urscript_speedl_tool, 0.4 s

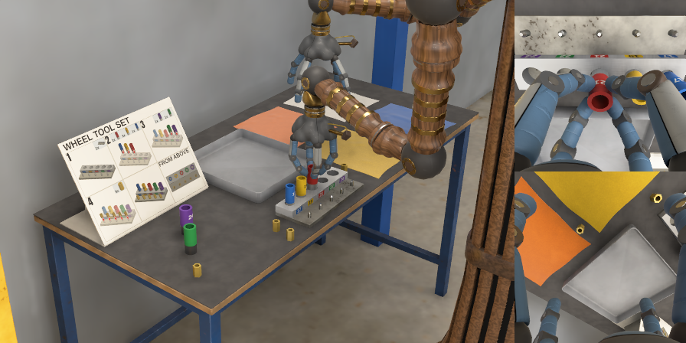R 194 928 2306, 0 100 0, -63 0 -78, 195, tips 0 -110 179, 109 0 179, 0 109 179, -109 0 179. L 161 1069 2009, 0 100 0, 13 0 -99, 25, tips 0 23 179, 23 0 179, 0 -22 179, -22 0 178. Base. Camera 1166, 0 47 88, 100 0 0

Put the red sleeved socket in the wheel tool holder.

speedl(in_tool([0.000, 0.000, 0.000, 0.00, 0.00, 0.00]), a=5) # right
rq_move(0) # right
set_thumb([0.000, 0.000, 0.000]) # right
set_index([0.000, 0.000, 0.000]) # right
set_middle([0.000, 0.000, 0.000]) # right
set_ring([0.000, 0.000, 0.000]) # right
speedl(in_tool([0.000, 0.000, 0.026, 0.00, 0.00, 0.00]), a=5) # left
rq_move(242) # left
set_thumb([0.000, 0.000, 0.000]) # left
set_index([0.000, 0.000, 0.000]) # left
set_middle([0.000, 0.000, 0.000]) # left
set_ring([0.000, 0.000, 0.000]) # left
set_base([0.000, 0.000, 0.000])
